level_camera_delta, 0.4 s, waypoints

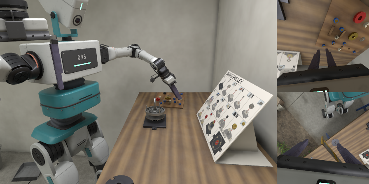R -275 112 419, 0 100 1, 82 -1 57, 128. L 243 380 1079, 50 86 10, -19 0 98, 25. Camera 1273, -1 30 95, 100 5 0

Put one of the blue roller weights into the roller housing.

R500500500 L507520508501501497500
